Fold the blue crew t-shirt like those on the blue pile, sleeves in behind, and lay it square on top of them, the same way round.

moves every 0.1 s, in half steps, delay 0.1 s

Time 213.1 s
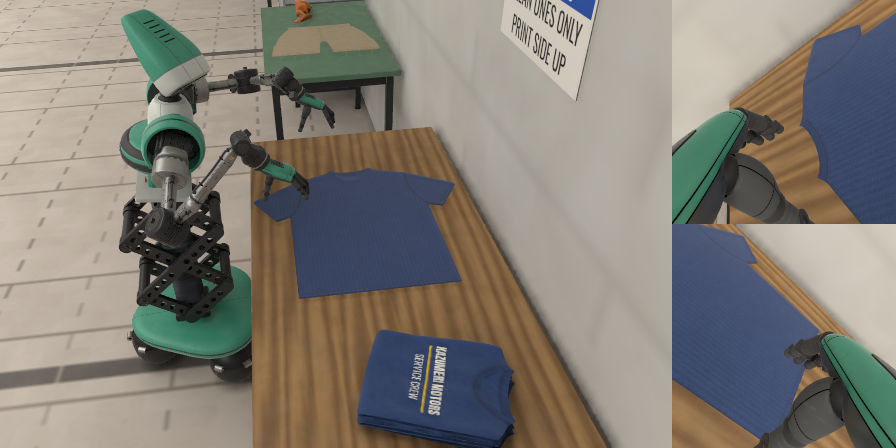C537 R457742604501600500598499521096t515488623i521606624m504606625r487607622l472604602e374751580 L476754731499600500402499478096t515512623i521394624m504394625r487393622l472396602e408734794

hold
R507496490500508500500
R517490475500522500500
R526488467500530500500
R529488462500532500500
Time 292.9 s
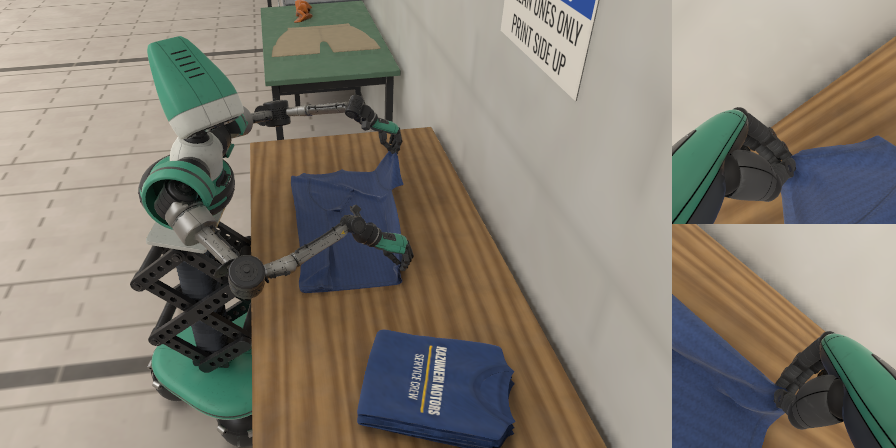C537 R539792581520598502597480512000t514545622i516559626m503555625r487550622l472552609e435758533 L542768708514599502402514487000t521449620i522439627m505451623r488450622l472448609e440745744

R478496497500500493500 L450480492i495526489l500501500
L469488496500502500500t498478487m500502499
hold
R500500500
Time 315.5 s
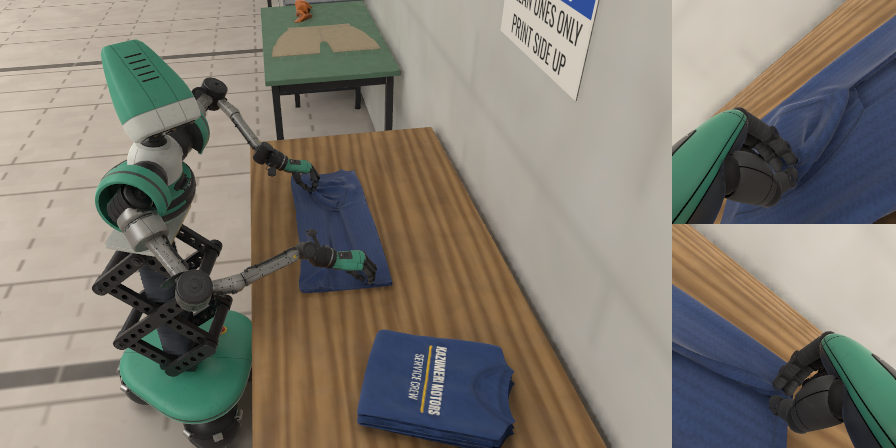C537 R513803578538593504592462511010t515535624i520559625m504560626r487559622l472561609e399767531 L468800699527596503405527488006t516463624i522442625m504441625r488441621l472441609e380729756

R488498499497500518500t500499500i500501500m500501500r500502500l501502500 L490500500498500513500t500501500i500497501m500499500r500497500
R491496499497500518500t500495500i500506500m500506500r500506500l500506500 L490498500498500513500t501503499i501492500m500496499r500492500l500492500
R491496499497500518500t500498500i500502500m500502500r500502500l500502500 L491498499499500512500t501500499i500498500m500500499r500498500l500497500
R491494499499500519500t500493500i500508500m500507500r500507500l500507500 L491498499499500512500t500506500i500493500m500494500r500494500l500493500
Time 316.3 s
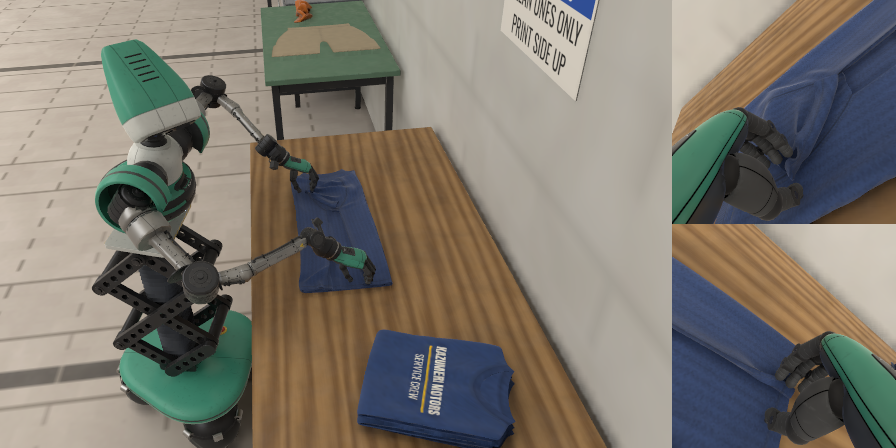C537 R508802578512599502599488511032t515523624i521571625m504570626r487571622l472573609e405761532 L464800699508600501401508488031t515476624i521430625m504430625r487429622l472427609e380727756

R493494500499498516500l500505500 L491496499499500512500t500506500i500494500m500494500r500494500l500494500
R496496499499498509500 L496496499500500507500i500495500m500495500r500495500
Rm500502500
hold
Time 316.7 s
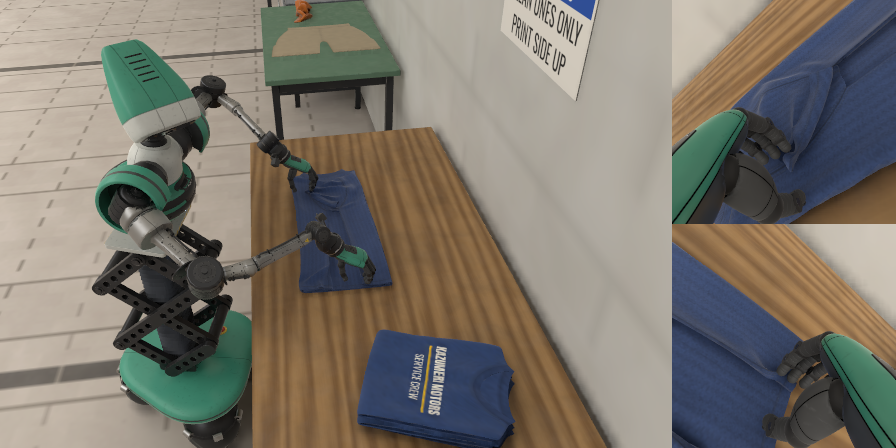C537 R507801577501600500599499512045t515517624i521577625m504577626r487577622l472580609e408759534 L462799699500600500401500488045t515483624i521423625m504423625r487422622l472420610e380727756

hold
hold
hold
L498500499
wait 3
R489480502499486502500 L500488500500498500500
R479462505501470503500 L504474501502494501500
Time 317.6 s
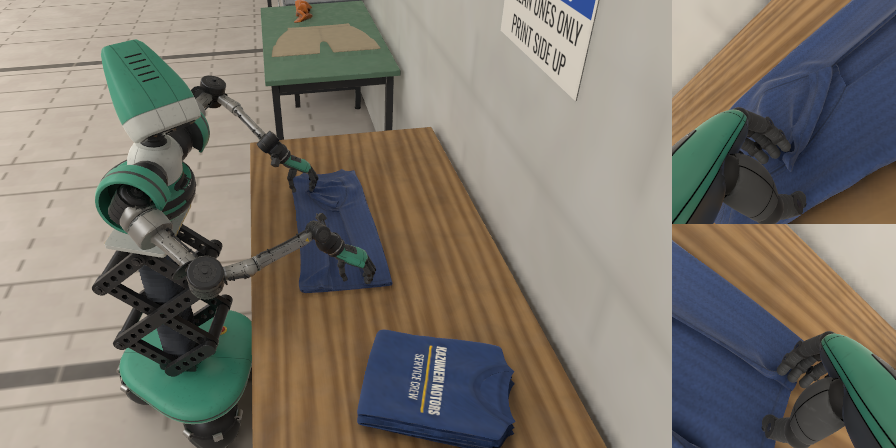C537 R506801578500600500599500513046t515516624i521577625m504578626r487578622l472580609e408759534 L461799699500600500401500487047t515484624i521422625m504422625r487422622l472420610e380727756

R474458509502464501500e492478477 L513464499502488501500
R469466513500464500500 L523460499500482500500t500496500i500503500m500503500r500503500l500502500
R467468516500464500500 L533464498500480500500t500491500i500508500m500509500r500508500l500507500
R464472517502464501500 L542470495500478500500t500488500i500512500m500512500r500512500l500511500
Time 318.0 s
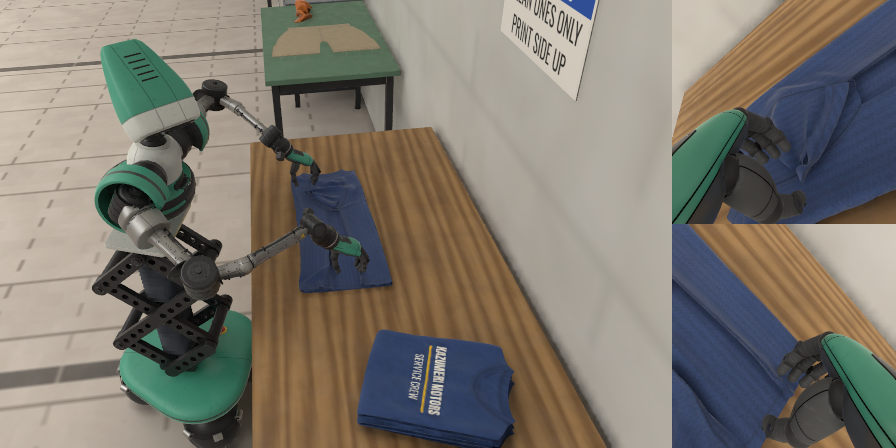C537 R500793580500600500592500539046t515516624i521577625m504578626r487578622l472580609e406755530 L465792699500600500403500477043t515482624i521424625m504424625r487424622l472421610e382730755

R463474518501464503500 L552478492500476500500t500489500i500512500m500512500r500512500l500511500e553572473
R461476521499462502500 L556486490500476500500t501496499i500502499m500501499r500506500e558570465
R458476522500462500500 L557494488501476498500t502485496i500508498m500504499r500504500l501505500
R455478523502464501500 L556500485501478498500t500498500i500502500m500503500
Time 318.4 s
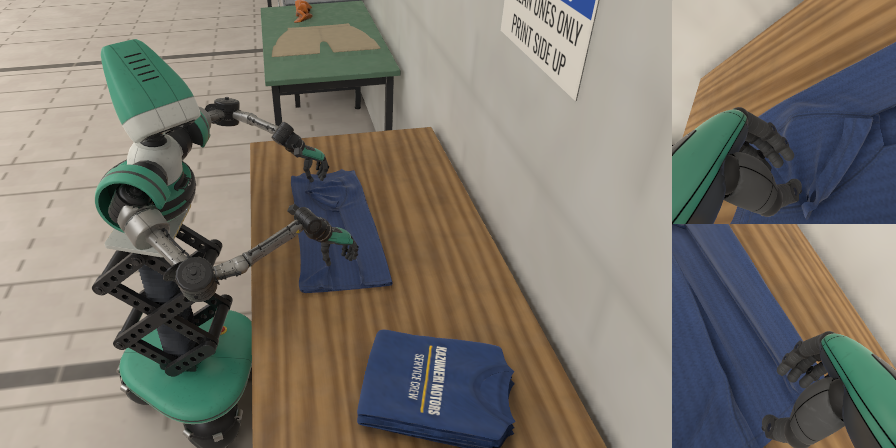C537 R492787584500600499578500562046t515516624i521577625m504578626r487578622l472580609e404754527 L476788697499600500408499461021t515471624i521435625m504434625r487436622l472433610e392745750

R456480525502464501500 L556506485500480500500t500495499i500504500m500503500
R455482527502464501500 L554512489500480500500t501485494i500509497m500506498
R453484529499464502500 L548518490501482498500t500502501i500499500m500501500
R451486529499464502500 L542522492501486498500t500496499i500502499m500502499
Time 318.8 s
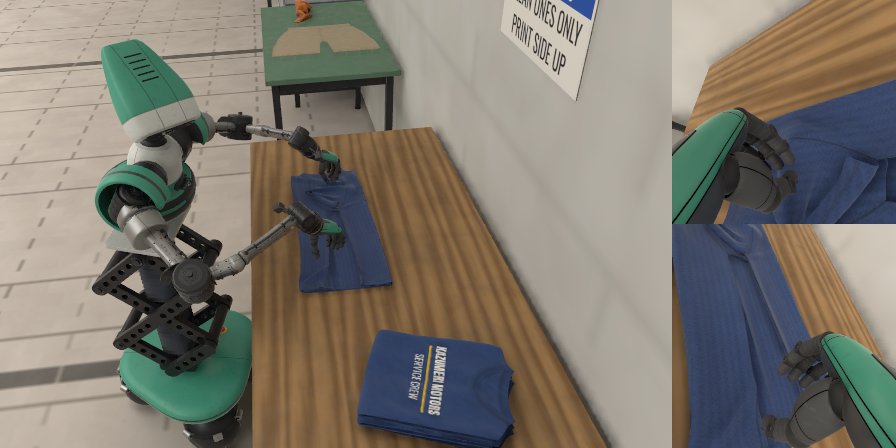C537 R482783590500600500559500581046t515516624i521577625m504578626r487578622l472580609e402753525 L488790694499600500415499447001t516458620i521443623m504440624r487437622l473435610e404755740

R448488532502464501500 L529524496t499511504i500495502m500498501
R448490532502464501500 L521528498m500498501
R448490532501464503500 L513528499
R447492534499464502500 L507530497
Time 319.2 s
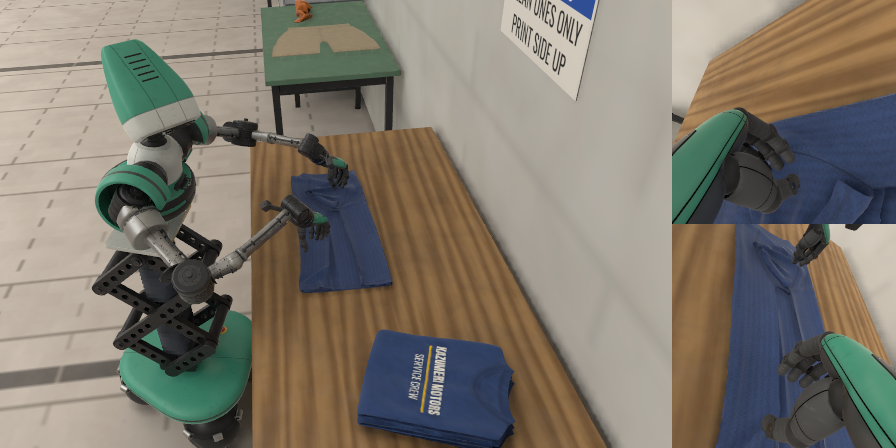C537 R472781597500600500534500594046t515516624i521577625m504578626r487578622l472580609e402754525 L495795693499600500418500443013t515467624i521439625m504438625r487438622l473435610e409759734

R446496536500464500500e503498502 L503528499
R447498534502468501500 L500526500
R466498520502480501500 L498514499
L498504499
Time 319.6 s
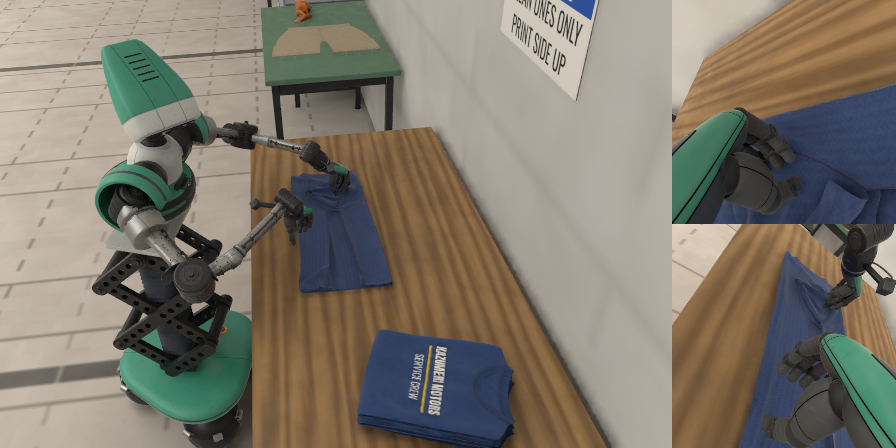C537 R461780604500600500511500599046t515516624i521577625m504578626r487578622l472580609e403754525 L495801693500600500417500444015t515468624i521439625m504438625r487438622l473435610e409761733

hold
hold
hold
L500500500
L500502500
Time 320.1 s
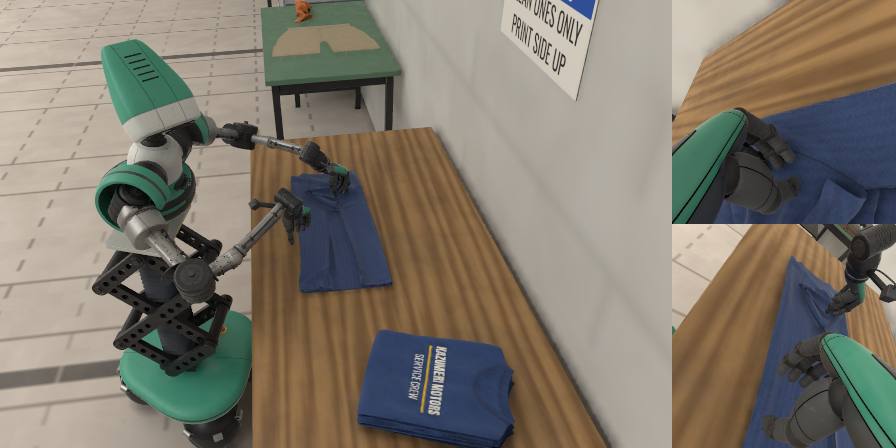C537 R460780604500600500509500600046t515516624i521577625m504578626r487578622l472580609e403754526 L495801693500600500417500444015t515468624i521439625m504438625r487438622l473435610e408761733

L500504500
L500504500
L500504500
hold
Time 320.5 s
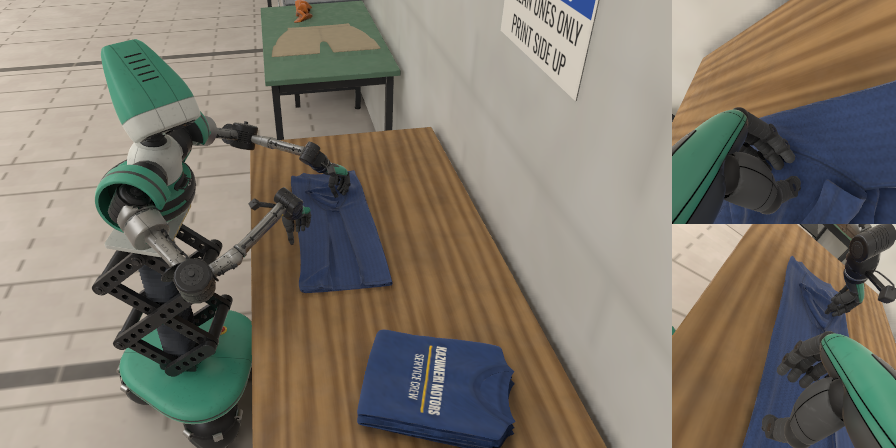C537 R460780604500600500509500600046t515516624i521577625m504578626r487578622l472580609e403754526 L495802693500600500417500443015t515468624i521439625m504438625r487438622l473435610e408762733

L498502499
L498504499
hold
L499502502
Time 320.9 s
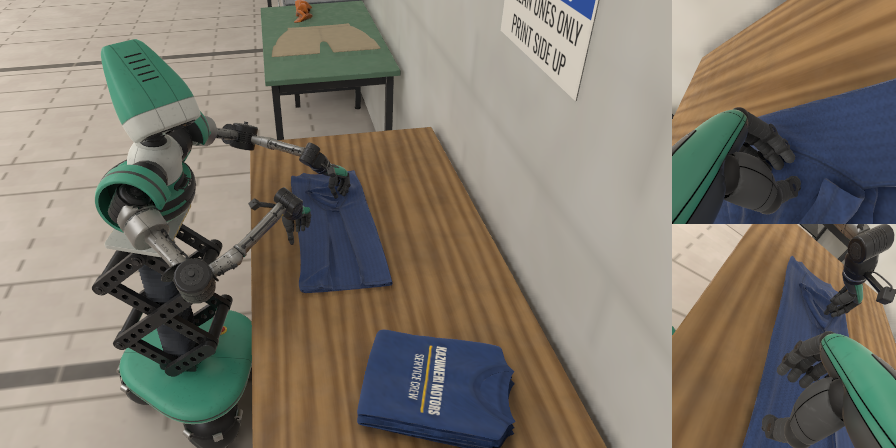C537 R460780604500600500509500600046t515516624i521577625m504578626r487578622l472580609e403754526 L495803693500600500417500444015t515468624i521439625m504438625r487438622l473435610e408762733

L499504502
Lt500503500i500497500m500497500r500497500l500497500
L498502499
L495502497t500503500i500497500
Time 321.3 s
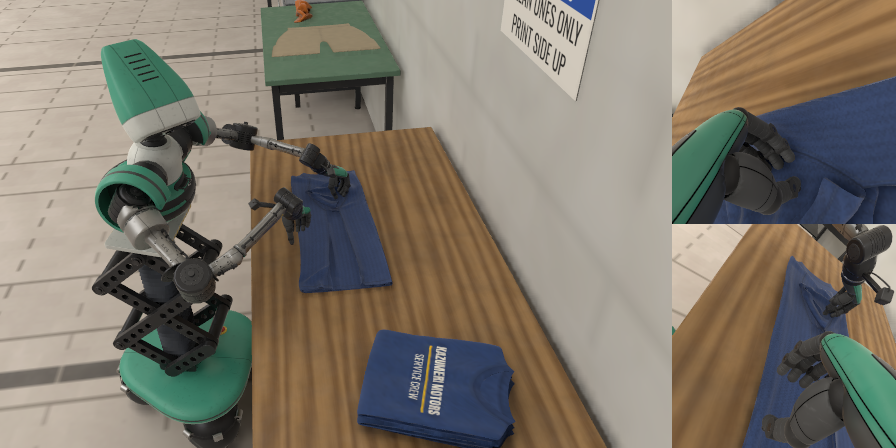C537 R460780604500600500509500600046t515516624i521577625m504578626r487578622l472580609e403754526 L495804693500600500417500443018t515469624i521437625m504436625r487436622l473434610e408762733

L493504495t500504500i500496500m500497500r500496500l500497500
L495504497r500497500
L495502497t500505500i500495500m500495500r500495500l500495500
L495502497t500503500i500497500m500497500r500498500l500497500
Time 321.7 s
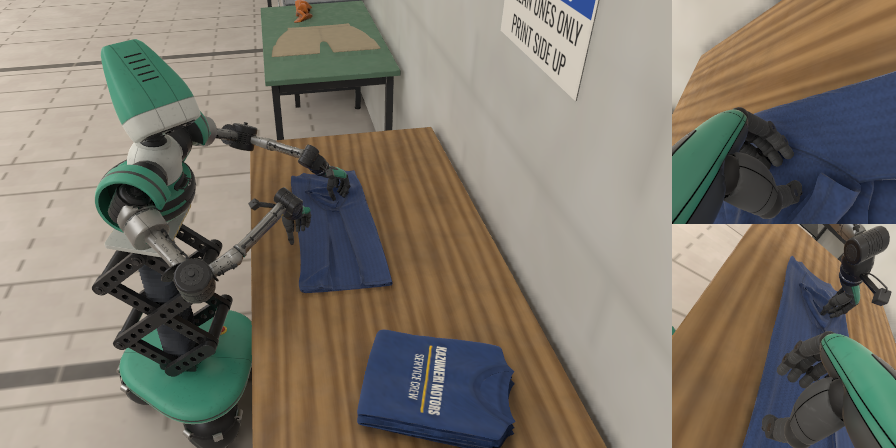C537 R460780604500600500509500600046t515516624i521577625m504578626r487578622l472580609e403754526 L494805692500600500417500443025t515473624i521433625m504433625r487432622l473430610e407762733

L495504497t500506500i500495500m500495500r500495500l500495500
L495502497t500503500i500497500m500497500r500498500l500498500
L495500497t500508500i500493500m500494500r500494500l500494500
L495502497t500506500i500496500m500496500r500498500l500497500
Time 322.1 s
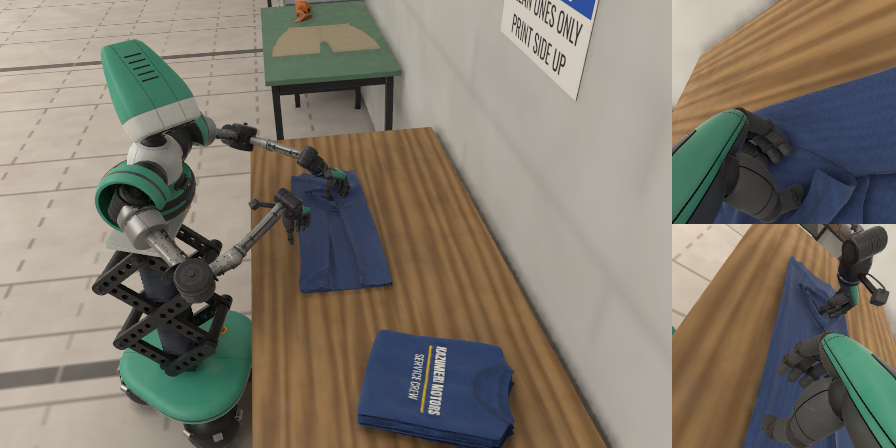C537 R460780604500600500509500600046t515516624i521577625m504578626r487578622l472580609e403754526 L493805691500600500417500444034t515477624i521428625m504428625r487428622l473426610e407763733

L495502497t500510500i500492500m500492500r500494500l500494500
L495502497i500494501r500497500l500498500
L495502497t501511500i500490500m501490500r500494500l500494500
L495502497i500493500m501494500r500497500l500497499
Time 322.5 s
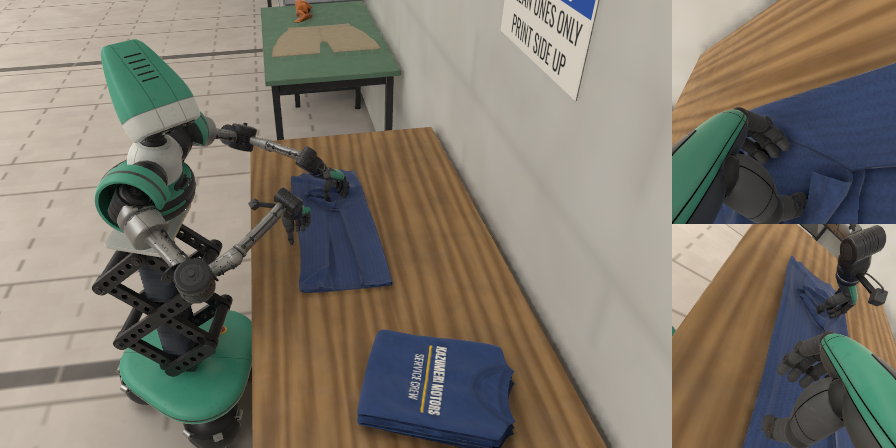C537 R460780604500600500509500600046t515516624i521577625m504578626r487578622l472580609e403754526 L492805690500600500417500443050t515486624i521421625m504421625r487422622l473420610e407763733

L495502497t501510500i500490500m501491500r500494500l500494499
L495502497t500507500i500492500
L495504497t500509500i500490500m500491500r500494500l500496501
L494504498t500507500i500492499m500493500r500495500l500495500
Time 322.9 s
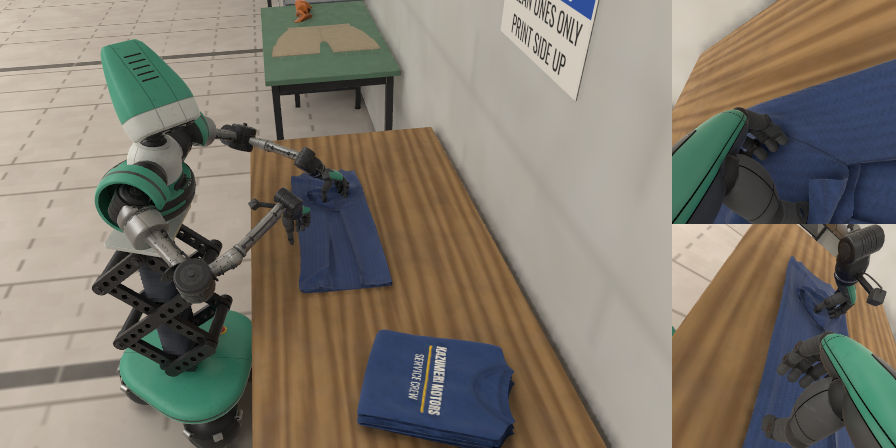C537 R460780604500600500509500600046t515516624i521577625m504578626r487578622l472580609e403754526 L491805690500600500417500444068t515495624i521412625m505412625r487416622l472414609e407763733

L494502498t500507500i500492499m499492500r500495500l500496499
L497502498t500508499i500492499m499492500r500494500l500495498
L497502498m499493500
L495502497t500507499i500494500m500492500r500494500l499493497
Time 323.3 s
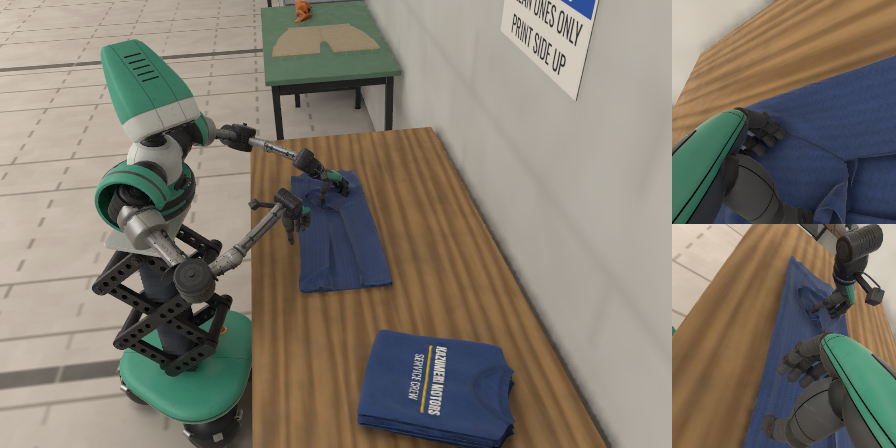C537 R460780604500600500509500600046t515516624i521577625m504578626r487578622l472580609e403754526 L490805689500600500417500444084t515503624i521403625m504405625r487409622l473410609e406763733

L494502498t500504500i500496500
L495502497t500505500i500496500m500493500r500495500l499493497
L497502498
L495502497t500505499i500497500m500493500r500495500l500493497
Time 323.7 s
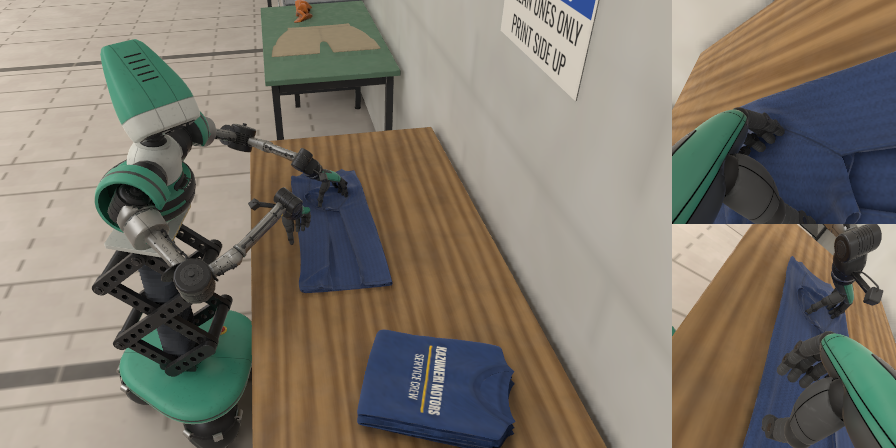C537 R460780604500600500509500600046t515516624i521577625m504578626r487578622l472580609e403754526 L489805688500600500417500444095t515508624i521397625m504399625r487403622l472405607e406764733

L495502497t500503499
L495504497t500504498i501497499m500493499r500495500l500494497
L496502499t500503499m500495500
L496502499t500504499i500498499m500494500r500496500l500497498
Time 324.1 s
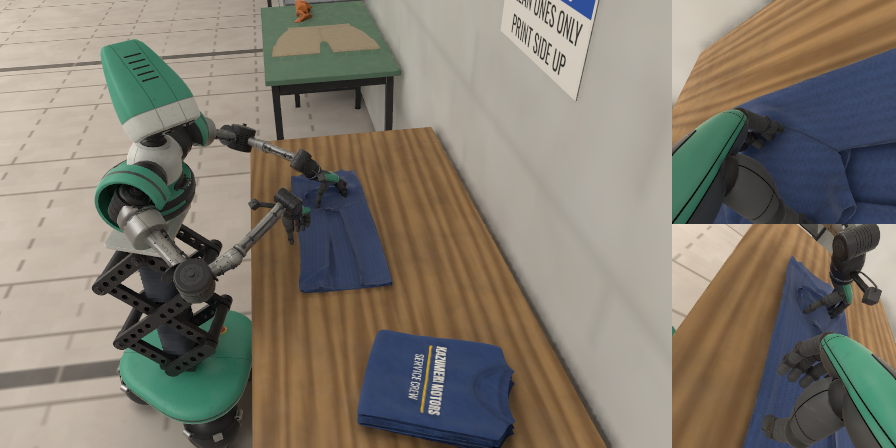C537 R460780604500600500509500600046t515516624i521577625m504578626r487578622l472580609e403754526 L488806687500600501417500444096t515512622i521395624m504394625r487398622l472399604e406764733

L495502497t500504498i500496498m500494500r500496500l500498499
L495502497t500502498
Lt500500499i500495498m500498499
L500504500t500497502
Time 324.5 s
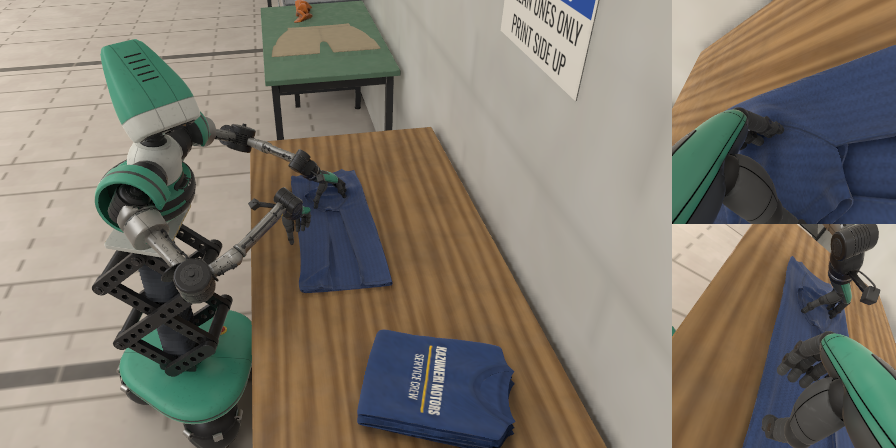C537 R460780604500600500509500600046t515516624i521577625m504578626r487578622l472580609e403754526 L487806687500600501417500444096t515515621i521395624m504389625r487393622l472397603e405764733

Lt500496503m500501500
Lm500502501l500499500
Lt500498501m500503501
Lm500503501
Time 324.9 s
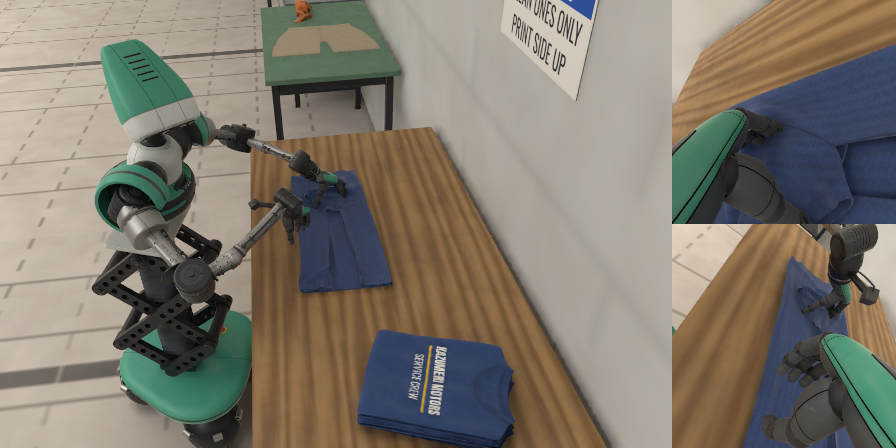C537 R460780604500600500509500600046t515516624i521577625m504578626r487578622l472580609e403754526 L487806687500600501417501444096t515513623i521393624m504390625r487393622l472397603e405764733

L500500500m500504501
L499488502i500498499m500504501
L500472500m500505501
L501454498497504501500i500499500
Rt500498500i500502500m500501500r500502500l500502500 L501446496499510502500t500498501i500503501m500503500r500503500l500503502
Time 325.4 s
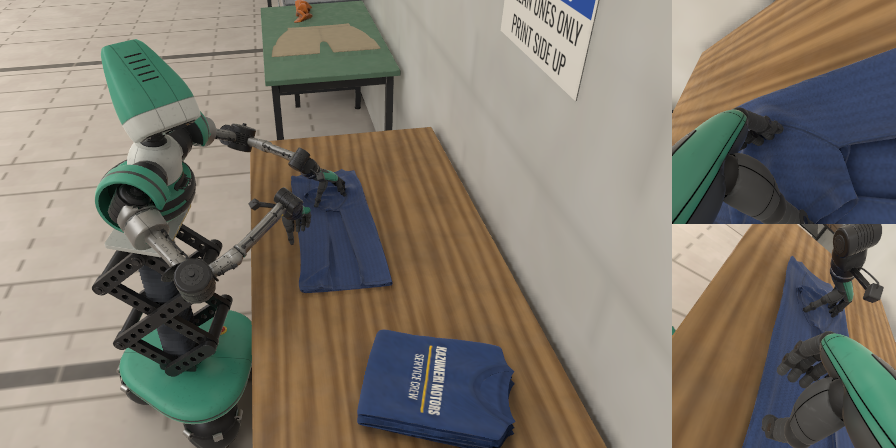C537 R460780604500600500509500600046t515516624i521577625m504578626r487578622l472580609e403754526 L487803687500600500418500443096t515512623i521394624m504393626r487393622l473397603e406763734

R499498502 L501452491500518500500t500492501i500509501m500508499r500508500l500507504
R498500503500498500500 L503466482500526500500t500488501i500513501m500511499r500511499l500510505
R496500502 L506472477500530500500t500487501i500513500m500512500r500510499l500510504
R496500502 L507472476500530500500i500511500m500513501r500511500l500509503
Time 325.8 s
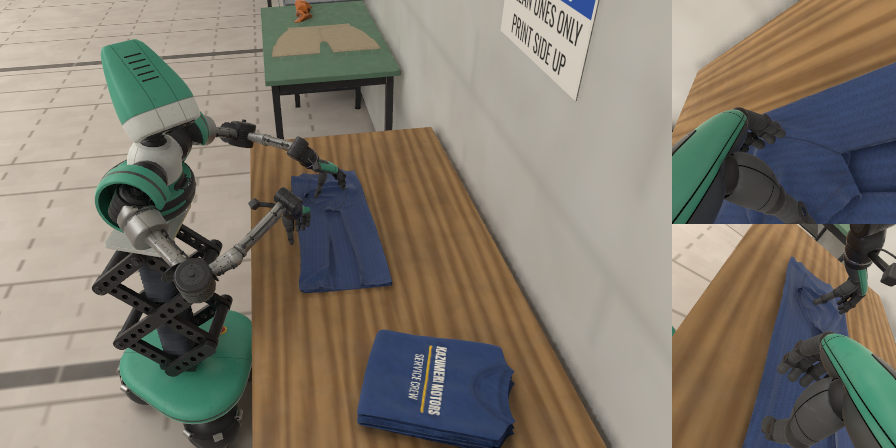C537 R460780605500600500509500600049t515515624i521579625m504579626r487579622l472582609e403754526 L487794685500600500411500454088t515506624i521404626m504402625r487401622l472404607e407760735

R494500501500498500500 L504472473500530500500i500512500m500512501r500513500l500508501
R493500503 L503474471500530500500t500497498i500505500m500511500r500513500l500506500
R493500503 L506476467500530500500t500492499i500505500m500505499r500505500l500504500
R492500504500498500500 L507478466498532499500t500490500i500503500m500503500r500503500l500503500
